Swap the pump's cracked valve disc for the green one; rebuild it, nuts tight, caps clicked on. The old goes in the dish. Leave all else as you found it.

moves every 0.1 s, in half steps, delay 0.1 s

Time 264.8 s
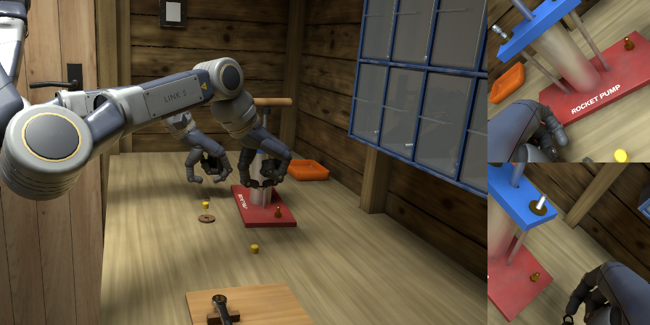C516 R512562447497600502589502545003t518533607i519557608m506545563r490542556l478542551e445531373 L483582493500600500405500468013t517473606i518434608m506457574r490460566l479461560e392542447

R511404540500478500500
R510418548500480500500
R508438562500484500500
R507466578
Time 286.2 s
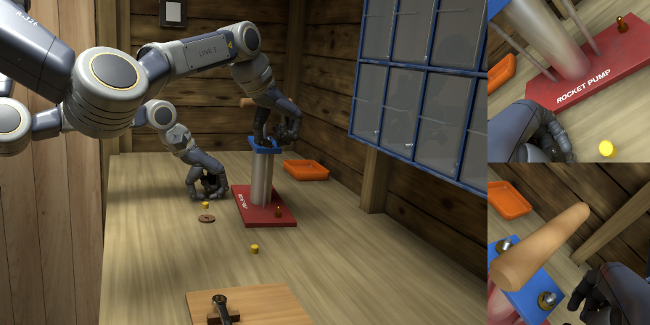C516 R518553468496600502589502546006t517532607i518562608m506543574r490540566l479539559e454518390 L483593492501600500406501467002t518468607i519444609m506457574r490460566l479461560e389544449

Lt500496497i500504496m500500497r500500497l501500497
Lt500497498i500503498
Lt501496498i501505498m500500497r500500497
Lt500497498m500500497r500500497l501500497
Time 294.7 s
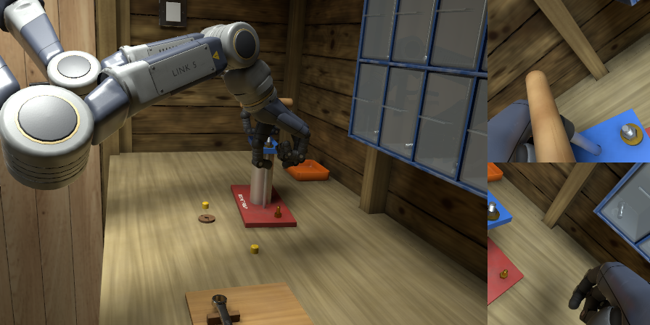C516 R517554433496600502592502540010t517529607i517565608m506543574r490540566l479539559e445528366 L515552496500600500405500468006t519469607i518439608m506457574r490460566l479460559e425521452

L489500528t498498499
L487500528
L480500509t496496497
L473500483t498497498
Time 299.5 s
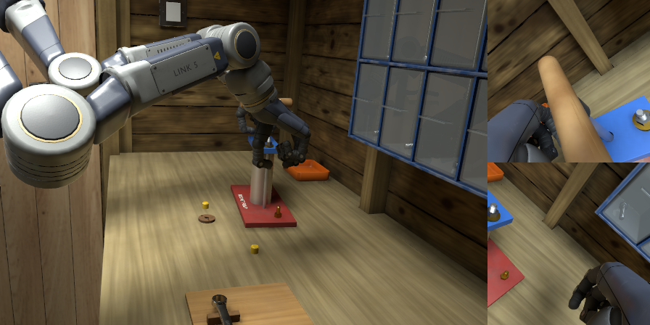C516 R517554434496600502592503540010t517529607i517565608m506543574r490540566l479539559e446528366 L510552498500600500405500468006t516467606i517435608m506457574r490460566l479460559e422523450

L503498470i500503499
L507500472
L516498497i501506498e516486505
L525498523i500503499e527480517
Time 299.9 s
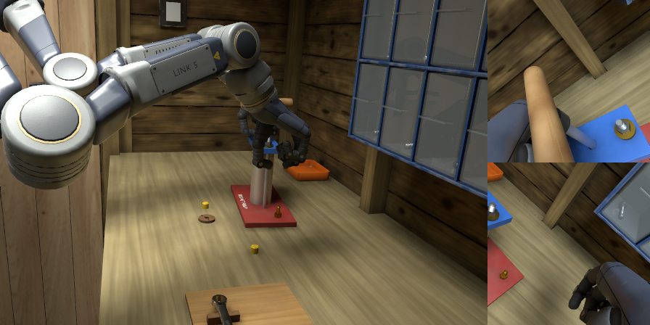C516 R517554433496600502592502540010t517529607i517565608m506543574r490540566l479539559e445528366 L513552493500600500405500468005t517468606i518438608m506457574r490460566l479460559e423522450

L515500531i500501500
L499500528i500499500
L489500530
L485500532
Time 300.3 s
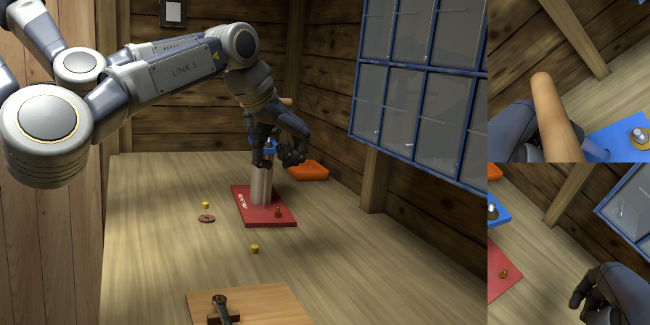C516 R517554433496600502592502540010t517529607i517565608m506543574r490540566l479539559e445528366 L514552497500600500405500469008t523470607i518438608m506457574r490460566l479460559e426521452

L475500515t493497498
L472502491t494497498
L483502475t498499499
L497498474t501501500
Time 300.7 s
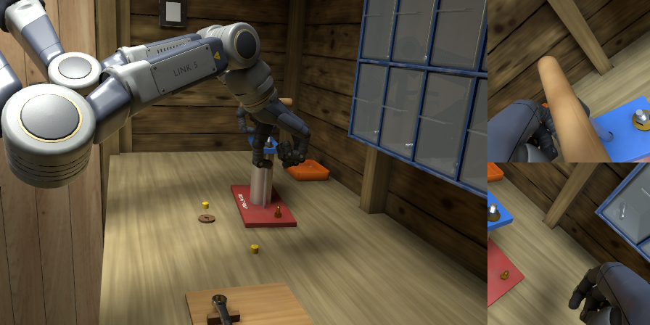C516 R517554434496600502592503540010t517529607i517565608m506543574r490540566l479539559e446527366 L510553498500600500405500467006t516467606i518436608m506457574r490460566l479460559e422523450

L503498470t502501501
L507498472i501505499
L516498497
L525496521
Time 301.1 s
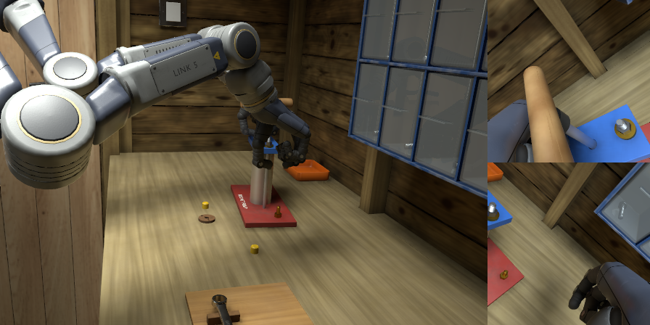C516 R517554433496600502592502540010t517529607i517565608m506543574r490540566l479539559e445528366 L513552493500600500405500468006t517468606i518438608m506457574r490460566l479460559e423522450

L515500531i499500500
L499500528i500499500e512494508
L489500530
L485500530t495497499
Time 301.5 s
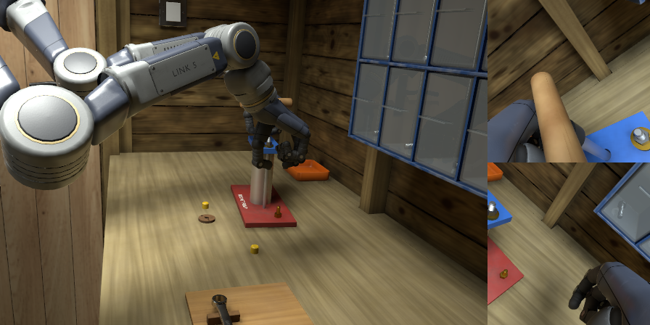C516 R517554433496600502592502540010t517529607i517565608m506543574r490540566l479539559e445528366 L515552497500600500405500469008t523471608i518438608m506457574r490460566l479460559e426521452

L475502515
L472502491t495496497
L481500475t499499499
L495498472t501500500
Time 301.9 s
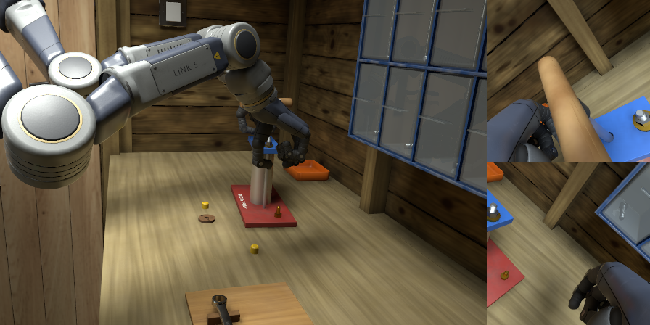C516 R517554434496600502592503540010t517529607i517565608m506543574r490540566l479539559e446528366 L510552498501600500405501467006t516467606i518435609m506457574r490460566l479460559e423523450

L503498468t501501501i500503499
L505500470i501506498
L501498482
hold
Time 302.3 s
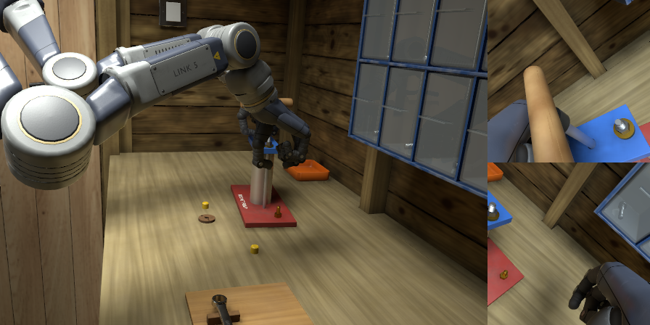C516 R517554434496600502592502540010t517529607i517565608m506543574r490540566l479539559e445528366 L511553492500600500405500468005t517468607i518438607m506457574r490460566l479460559e422523449

Li499500500
L500498500i500499501
L502498502t501500500
L514498514
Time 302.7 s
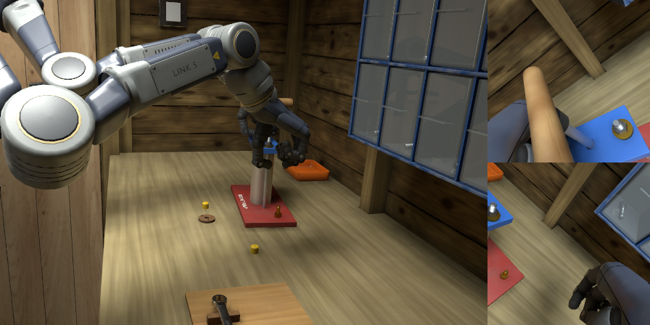C516 R517554434496600502592503540010t517529607i517565608m506543574r490540566l479539559e445528366 L512552492500600500405500468005t517468607i518438608m506457574r490460566l479460559e422523449

L523498527
L515500531
L499500526e512492508
L489500530t497499499
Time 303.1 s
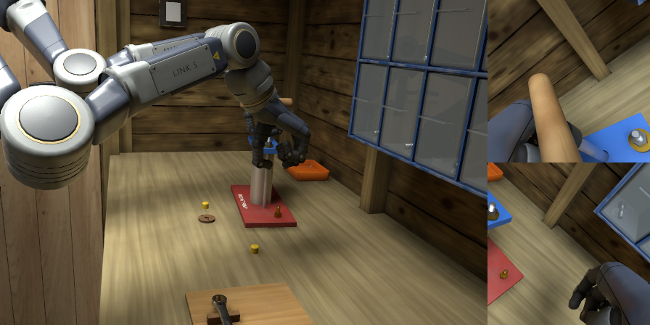C516 R517554433496600502592502540010t517529607i517565608m506543574r490540566l479539559e445528366 L515552496500600499405500468007t522469607i518438608m506457574r490460566l479460559e426521452

L483500529t495498499
L473502515t493498498
L470502495t492496497
L481500475t498499499
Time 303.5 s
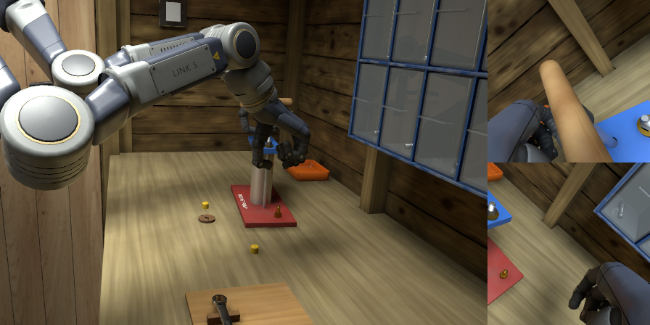C516 R517554434496600502592503540010t517529607i517565608m506543574r490540566l479539559e446528366 L511552498500600500405500468006t516468606i518437608m506457574r490460566l479460559e423523451

L495498472t501500500
L503500468i500503498
L507500472i501505498
L516500497i501506497
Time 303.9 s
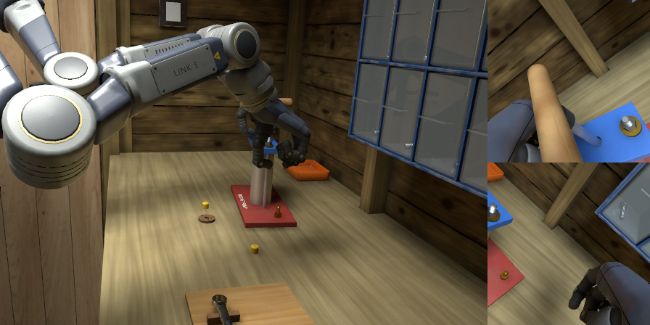C516 R517554434496600502592503540010t517529607i517565608m506543574r490540566l479539559e446528366 L512553493500600500405500468006t517468606i518436608m506457574r490460566l479460559e422523449

L525498523i500502499
L515498531
L499500528
L489500530t498498500i500499501
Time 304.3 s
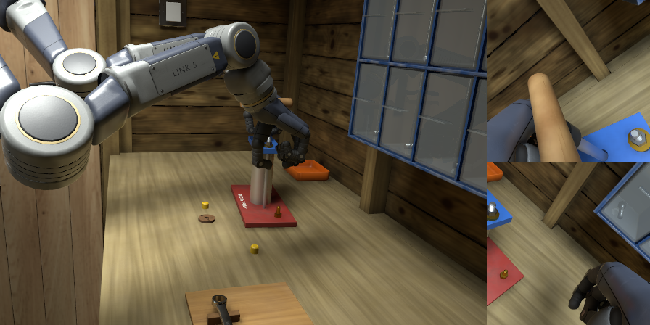C516 R517554433496600502592502540010t517529607i517565608m506543574r490540566l479539559e445528366 L515552496500600499405500469007t521470607i518438607m506457574r490460566l479460559e425521452

L485500530
L475500515t494497499e494502494
L472502489t496496498
L481500473t499499499
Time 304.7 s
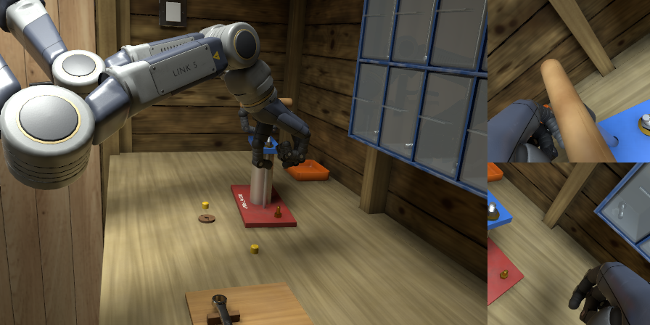C516 R517554434496600502592503540010t517529607i517565608m506543574r490540566l479539559e446528366 L511553498500600500405500468006t516468606i518438608m506457574r490460566l479460559e423522450

L495498474t501500500
L503500470
L507500472i501506498
L516500497
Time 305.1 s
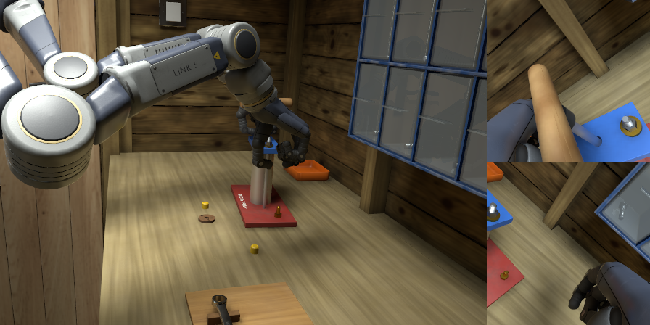C516 R517554434496600502592503540010t517529607i517565608m506543574r490540566l479539559e445528366 L512553493500600500405500468006t517468606i518436609m506457574r490460566l479460559e422523449

L525498523
L515500531i499500500
L499500526i500499500
L491498530
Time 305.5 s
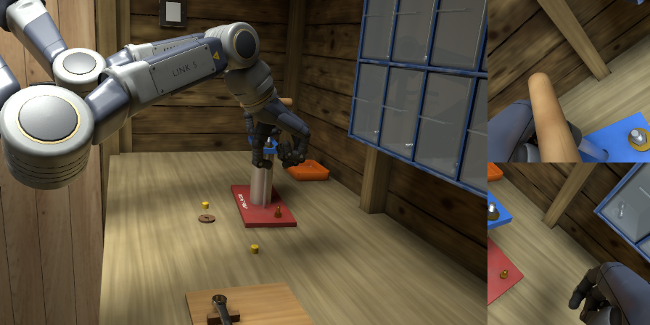C516 R517554433496600502592502540010t517529607i517565608m506543574r490540566l479539559e445528366 L515552496500600500405500468007t521470607i518438608m506457574r490460566l479460559e425521452

L485500530
L475500515t494497498
L470502493t494496497e481506481
L481500475t498499499
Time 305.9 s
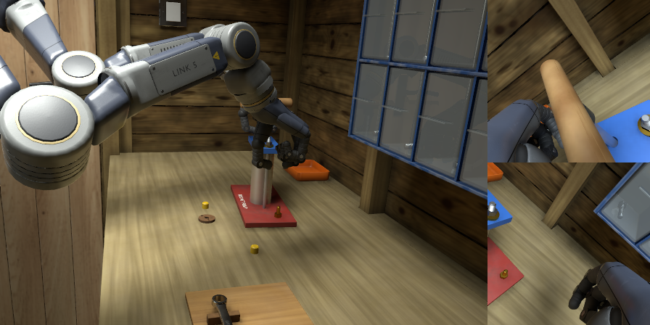C516 R517554434496600502592503540010t517529607i517565608m506543574r490540566l479539559e446528366 L511553498500600500405500468005t517468606i518438608m506457574r490460566l479460559e423523451

L497498472t501500500
L505500468t501501501
L507500472i501505499
L516500497i500506498
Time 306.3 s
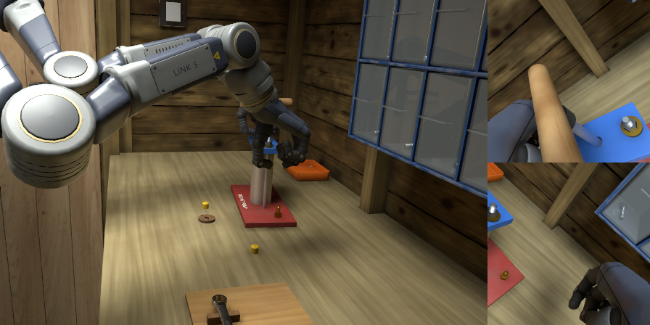C516 R517554434496600502592503540010t517529607i517565608m506543574r490540566l479539559e445528366 L512553493500600500405500468006t517468606i518437608m506457574r490460566l479460559e422522449

L523498521i500502499
L515498531
L501498528i500499500
L491500530
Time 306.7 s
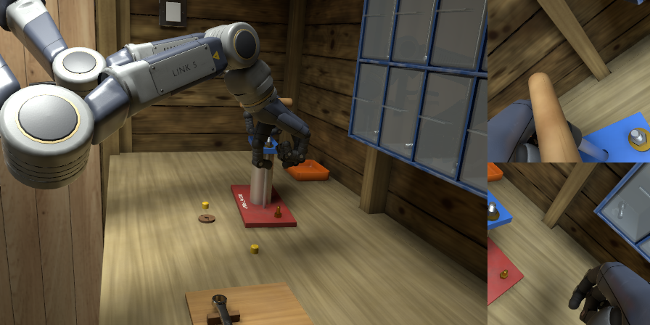C516 R517554433496600502592502540010t517529607i517565608m506543574r490540566l479539559e445528366 L515552496500600499405500468008t521471608i518438607m506457574r490460566l479460559e426521452

L487500534500502500500t496497498
L487502544500514500500t494497498
L492502546500526500500t494496497
L495502524500520500500t498498499
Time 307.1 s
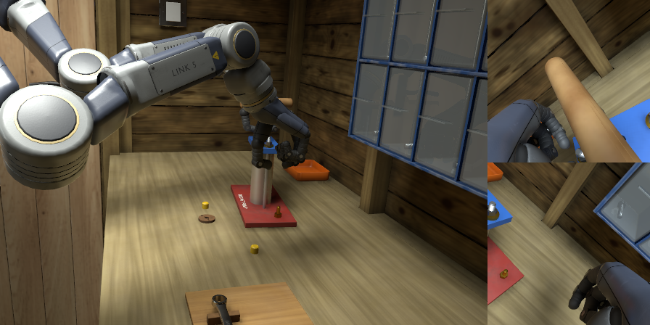C516 R517554434496600502592503540010t517529607i517565608m506543574r490540566l479539559e446527366 L513553504500600500402500478005t517468606i518438607m506457574r490460566l479460559e428521456

L496496504t501500500
hold
L496496498
hold
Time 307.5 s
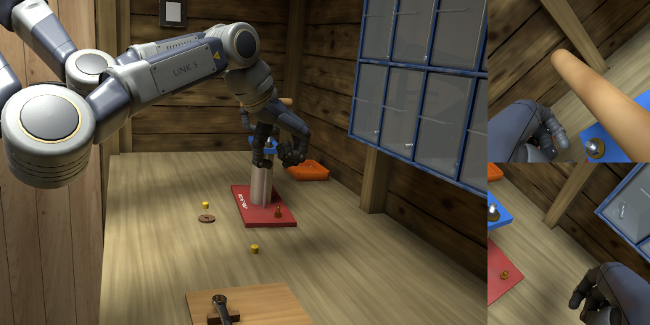C516 R517554434496600502592502540010t517529607i517565608m506543574r490540566l479539559e445528366 L513552504500600500402500481005t517468606i518438607m506457574r490460566l479460559e428521457

hold
L498502504
hold
L498500502
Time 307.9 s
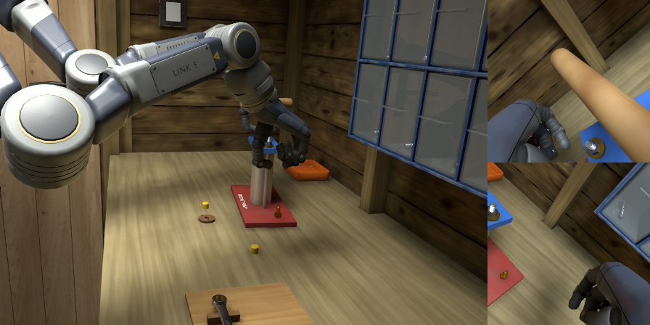C516 R517554434496600502592503540010t517529607i517565608m506543574r490540566l479539559e445528366 L513553505500600500402500481005t518468606i518438607m506457574r490460566l479460559e428521457

hold
L498498500
hold
L498498492500492500500
L499496478500478500500e491494476
L491496468500476500500
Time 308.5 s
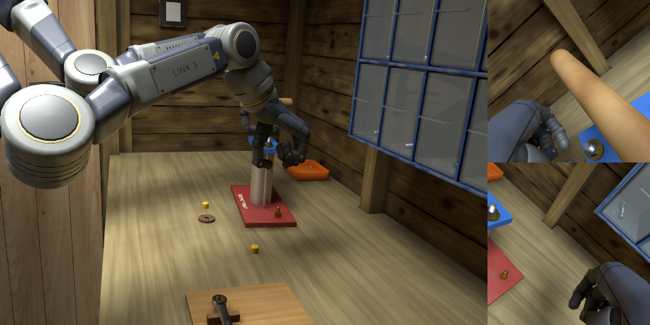C516 R517554434496600502592503540010t517529607i517565608m506543574r490540566l479539559e445528366 L513553503500600500404500474005t518468606i518438607m506457574r490460566l479460559e427521454

L479496465500486498500
L477498469
L489500474
L501502472
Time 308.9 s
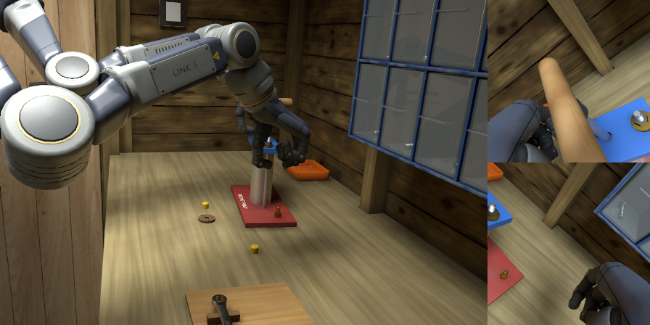C516 R517554434496600502592503540010t517529607i517565608m506543574r490540566l479539559e446528366 L510552497501600500406501467008t518468606i517433609m506457574r490460566l479460559e422523449

L505502470i501506498
L507502478500502502500t500503500i501503498
L512500494
L514498508t500503500i500498500
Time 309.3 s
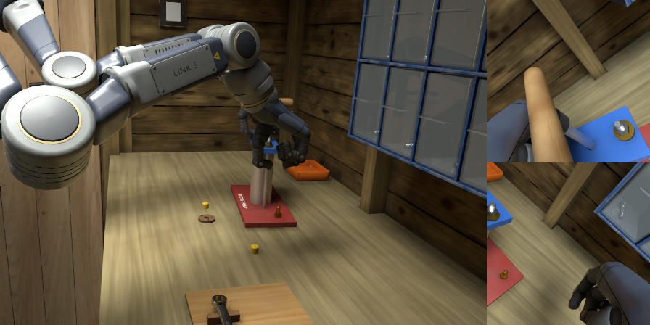C516 R517554434496600502592502540010t517529607i517565608m506543574r490540566l479539559e445528366 L513552493500600500405500467008t518470606i518437607m506457574r490460566l479460559e423522449

L506500510
L498500510500508500500t500502501
L496498512500520500500t500500501
L496498514500528500500
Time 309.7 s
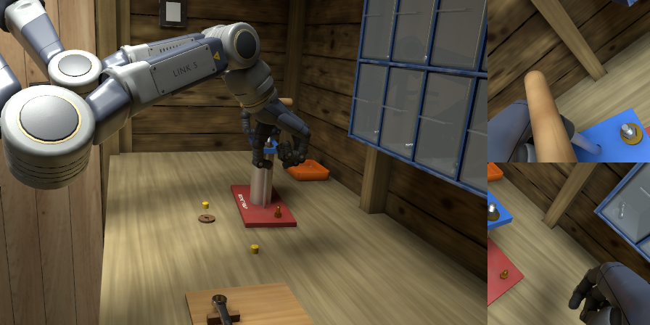C516 R517554434496600502592503540010t517529607i517565608m506543574r490540566l479539559e445528366 L513552495500600500403500475011t517472607i518435607m506457574r490460566l479460559e424522451

L496498514500530500500e515494517
L496498512500530500500e517492517
L498498512500530500500t500500499
L498500510498524500500
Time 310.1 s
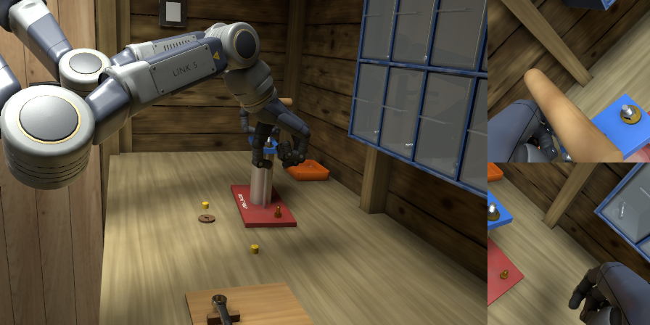C516 R517554434496600502592503540010t517529607i517565608m506543574r490540566l479539559e445528366 L513552497500600500400500497010t517471607i518435607m506457574r490460566l479460559e428521455

L498498506
hold
hold
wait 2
L496498498
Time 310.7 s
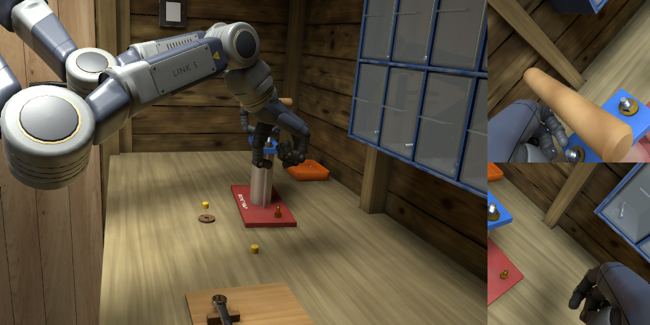C516 R517554434496600502592502540010t517529607i517565608m506543574r490540566l479539559e445528366 L513552498500600499400500502010t518471606i518435607m506457574r490460566l479460559e428521456

hold
hold
hold
L498500500500488500500
L498500500500476500500
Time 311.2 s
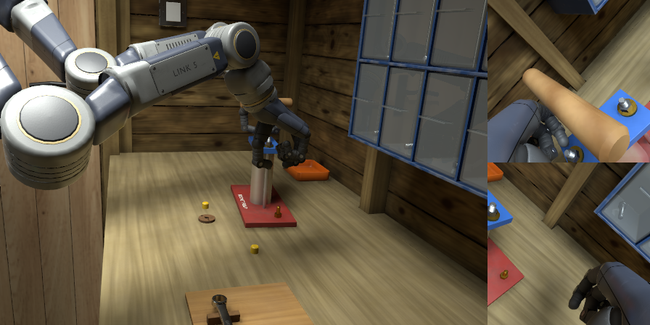C516 R517554434496600502592503540010t517529607i517565608m506543574r490540566l479539559e446528366 L513552498500600499400500501010t518471606i518435607m506457574r490460566l479460559e428521455

L498500498502472500500
L496500498502470500500
L496500498500470498500
L498500498500474498500
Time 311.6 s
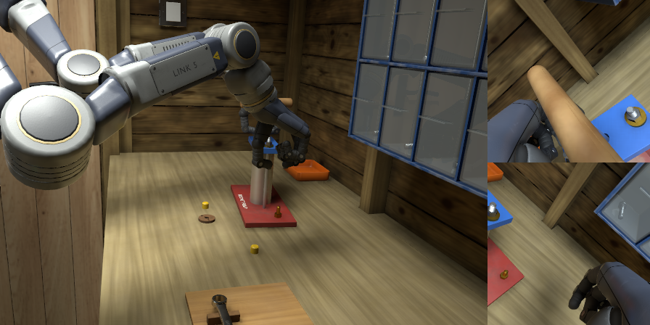C516 R517554434496600502592503540010t517529607i517565608m506543574r490540566l479539559e446528366 L513552497500600500402500479010t518471606i518435607m506457574r490460566l479460559e425522452

L498500500500484500500
hold
hold
Lt500496500i500504500
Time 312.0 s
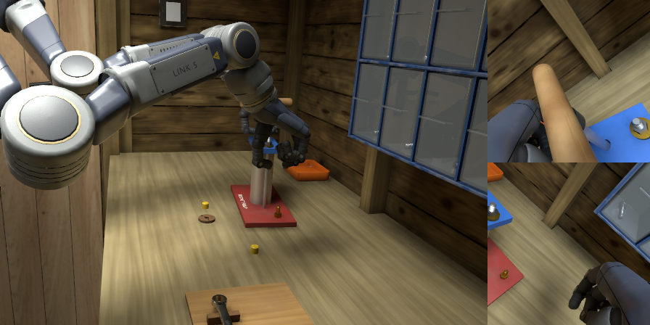C516 R517554434496600502592503540010t517529607i517565608m506543574r490540566l479539559e446528366 L513553497500600500405500469010t518471606i518435607m506457574r490460566l479460559e424522451

hold
Lt500496500i500504500
Lt500497500i500505500
hold
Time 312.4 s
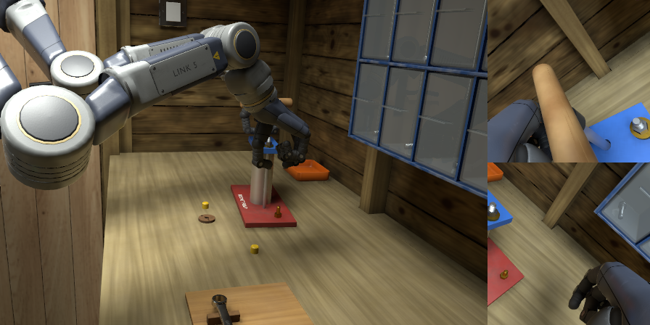C516 R517554434496600502592503540010t517529607i517565608m506543574r490540566l479539559e446528366 L513553497500600500405500469003t518467606i518440608m506457574r490460566l479460559e424522451

Lt500503500i501505500
Li500502500
Lt501498498i501503498m500500499r500500499
L496500500500502500500t500495499i500503498m500500498r500500498l500500499
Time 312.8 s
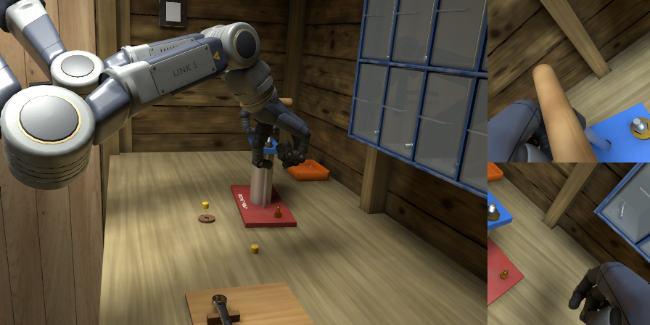C516 R517554434496600502592503540010t517529607i517565608m506543574r490540566l479539559e446528366 L513553497500600500405500469004t518469606i519443608m506457574r490460566l479460559e424522451

L496498500500512500500t500495499m500500498l500500498e506492502
L498498500500524500500t500496499i501505498m500500498r500500498
L498500500500528500500t500495498i501506497m500500498r500500498
L498500500500528500500t500494498i501507497l500500499
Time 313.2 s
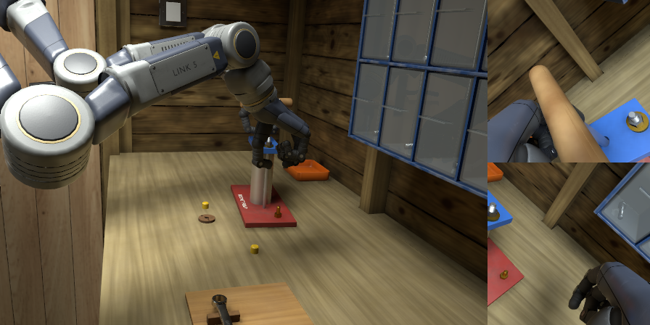C516 R517554434496600502592502540010t517529607i517565608m506543574r490540566l479539559e445528366 L513552497500600500401500484002t518466606i519443608m506456571r490460564l479460557e426521453

L498500500500530500500t500493497i501508496
L498500500500528500500t500495498i501506497m500500499
L498500500498516500500t500498499i500502499m500499500
Lt500501500i500499500m500500501l500500501
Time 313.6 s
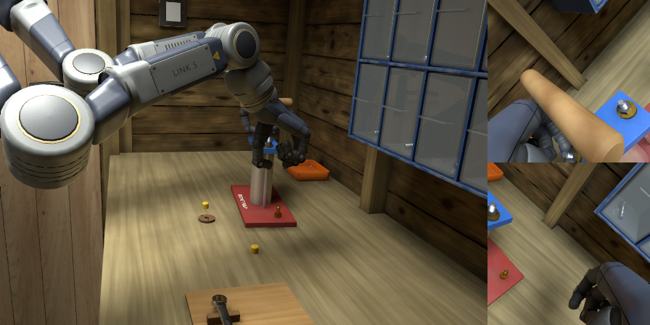C516 R517554434496600502592503540010t517529607i517565608m506543574r490540566l479539559e445528366 L513552497500600500400500502002t518466606i518443608m506456570r491460563l479460557e428521456

Lt500503500i500498500m500500501
Lt500504502i500496500
Lt500505501i499495500
Lt500502500i499494500m500500501r500500502l500500501
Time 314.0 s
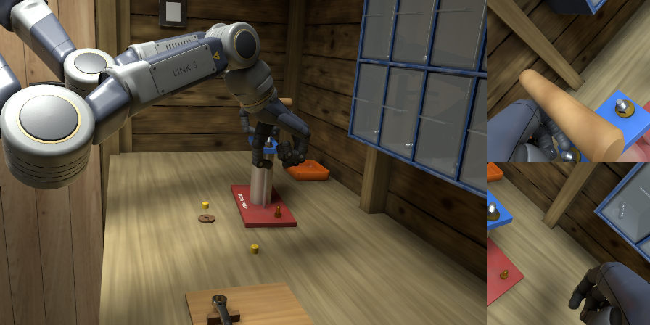C516 R517554434496600502592503540010t517529607i517565608m506543574r490540566l479539559e445528366 L513553497500600499400500502007t518470607i518439608m506456571r491460563l479460558e428521456

Lm500500502
Ll500500501
Lm500500502r500500502l500500501
L498498502
L498498506
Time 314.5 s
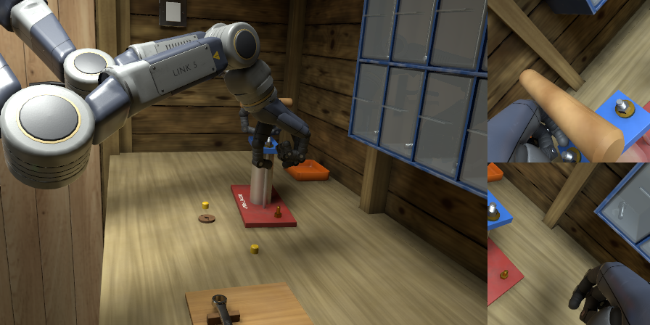C516 R517554434496600502592502540010t517529607i517565608m506543574r490540566l479539559e445528366 L513553497500600499400500502010t518471607i517435608m506456574r491460565l478460559e428521456

L496498510
hold
hold
hold
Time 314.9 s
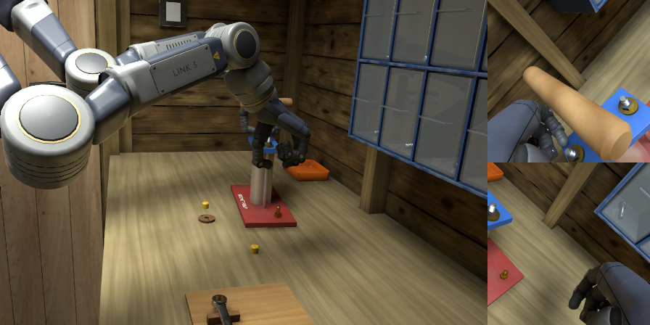C516 R517554434496600502592503540010t517529607i517565608m506543574r490540566l479539559e445528366 L513552498500600500400500502010t518471607i517435608m506456574r491460566l478460559e428521456

L498500500500486500500
L498500500500472500500
L496498498502468500500e489498480
L496498498502468500500
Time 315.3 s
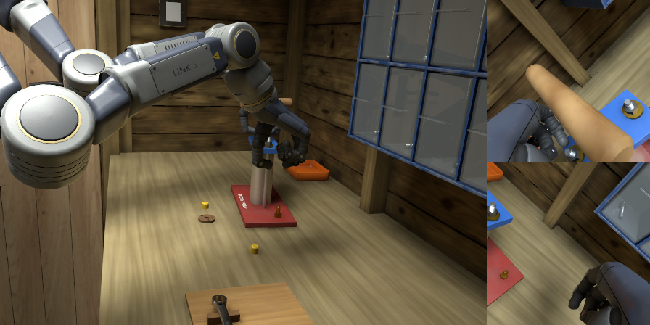C516 R517554434496600502592503540010t517529607i517565608m506543574r490540566l479539559e445528366 L513553498500600499401500488010t518471607i517434608m506456574r491460566l478460559e426521453

L498498498500466500500
L498498498500466500500
L498498498500466498500
L498500500500466498500
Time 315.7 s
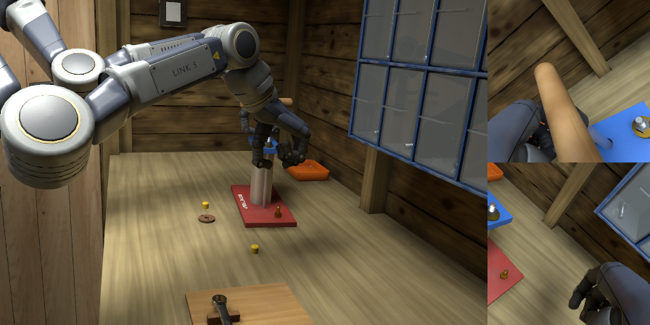C516 R517554434496600502592503540010t517529607i517565608m506543574r490540566l479539559e445528366 L513552498500600500407500464010t518471607i517434608m506456574r491460566l478460559e424521450

L498500500500468500500
L498498498500468500500
L496498498500466500500e502490492
L496498500502468500500
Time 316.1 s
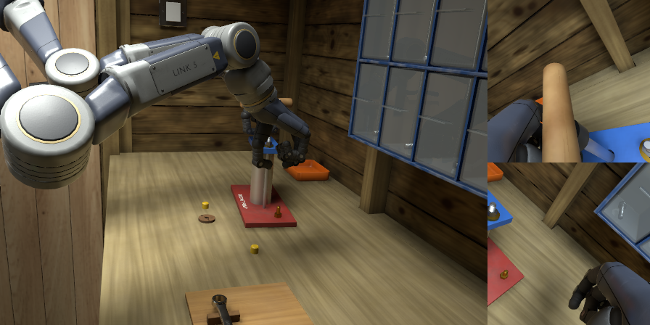C516 R517554434496600502592503540010t517529607i517565608m506543574r490540566l479539559e445528366 L513553497501600500419500441010t518471607i517434608m506456574r491460566l478460559e423520448

L498498500502482500500
L498500500500494500500
hold
Lt500496500i501505500
